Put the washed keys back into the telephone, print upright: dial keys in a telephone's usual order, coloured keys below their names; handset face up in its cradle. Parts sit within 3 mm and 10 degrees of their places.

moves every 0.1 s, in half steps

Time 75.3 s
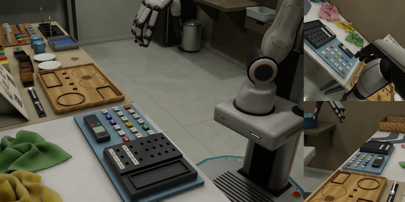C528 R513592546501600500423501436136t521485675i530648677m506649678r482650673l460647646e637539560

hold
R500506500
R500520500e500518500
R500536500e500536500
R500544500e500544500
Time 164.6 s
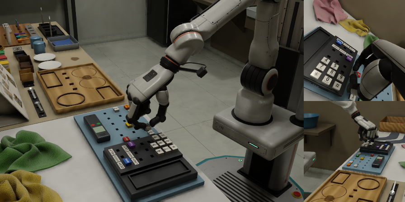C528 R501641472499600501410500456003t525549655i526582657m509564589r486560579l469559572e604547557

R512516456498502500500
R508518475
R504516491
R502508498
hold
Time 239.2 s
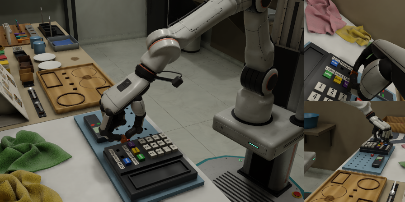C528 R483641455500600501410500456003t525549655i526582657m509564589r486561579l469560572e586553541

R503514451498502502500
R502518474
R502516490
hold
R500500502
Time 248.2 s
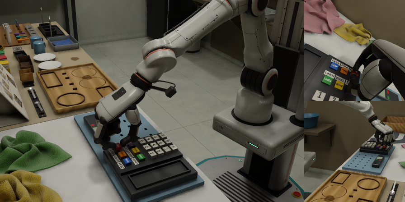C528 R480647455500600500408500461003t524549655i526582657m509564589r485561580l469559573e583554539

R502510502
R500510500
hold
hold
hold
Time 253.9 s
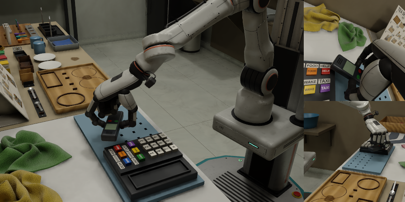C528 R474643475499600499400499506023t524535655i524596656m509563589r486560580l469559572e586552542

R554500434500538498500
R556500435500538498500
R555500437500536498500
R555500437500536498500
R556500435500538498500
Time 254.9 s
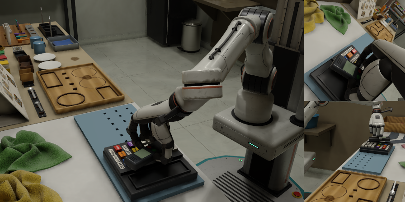C528 R504642439498600500432499573024t524535655i524596656m509564589r485561579l469559572e582569511

R539510455501536496500
R530516468501536496500
R519522480500534498500
R511522488500522498500
R505516497498508498500
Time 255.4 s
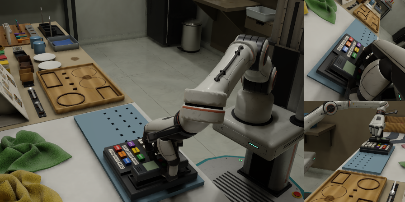C528 R510647432499600501454499589024t524535655i524596656m509564589r485561579l469559572e577586497

R502506502
hold
hold
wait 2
R501498504
hold
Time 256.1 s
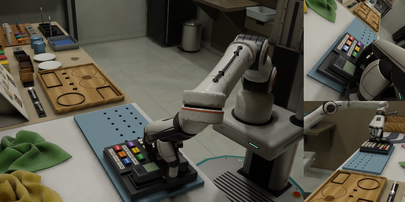C528 R510648432500600500454500589024t524535655i524596656m509564589r485561579l469559572e577586497

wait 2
R499498504
R499502504
R499506506500498500500
R501506504
R501506504
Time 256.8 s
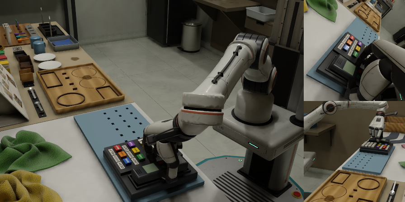C528 R510650433500600500453500589024t524535655i524596656m509564589r485561579l469559572e577585498

R500506502
R500506502
hold
R501500504
hold
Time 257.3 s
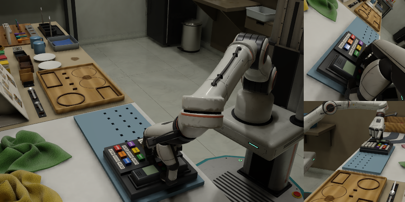C528 R510651433500600500453500589024t524535655i524596656m509564589r485561579l469559572e577585498

hold
R502500502t500509497i501491497
R502500500t500503499i500496499
R502496500t500499500i500501500
R502490500t500499500
R500474502t500499500i500501500
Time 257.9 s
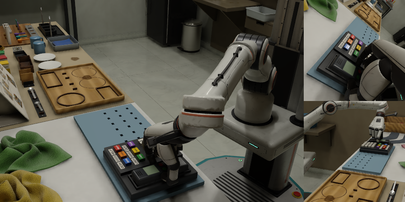C528 R510650433500600500453500588027t524533655i524598656m509564589r485561579l469559572e577585498

R503452505t500501500i500499500
R517432514t500498500i500502500
R536424522t496494509i498508509m500498506r500500504l500499502
R555430531t497490517i498514520m500497510r500499506l501497508
R565448537t498485520i498516520m500497511r501495507l500498506
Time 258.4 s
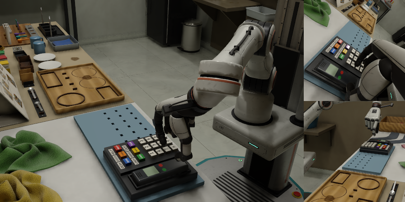C528 R519633437499600499453500588039t521525668i521610672m509561597r485560584l469557577e582576503

R563468537t502483513i500512511m500500509r501497508l501497506
R553482530t501485505i500514503m500501506r500500505l501498504
R538490523m500501504r499501505l502498504
R523494515t500495500i500508500r499500503l501500503
R510498508t501497500m500500501
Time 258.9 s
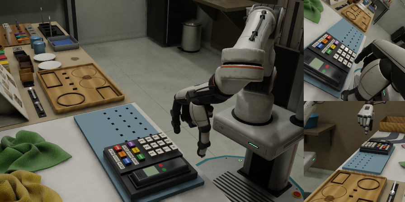C528 R530629443499600500453500588066t522507677i521626678m509562605r486558592l470555583e590566512

Rt500498500r500499502l500501502
hold
hold
hold
hold
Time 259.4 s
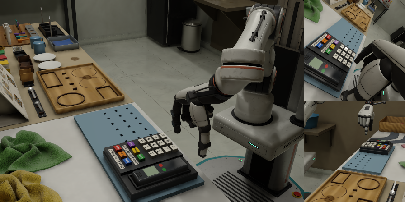C528 R530629443500600500453500589067t522506677i522627678m509562605r486557594l470555585e590566512

hold
hold
hold
hold
hold
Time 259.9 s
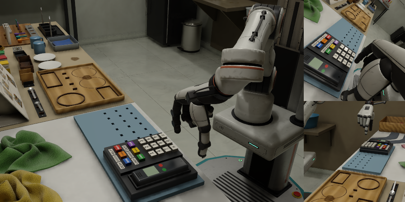C528 R530629443500600500453500589067t522506677i522627678m509562605r486557594l470555585e590566512

done
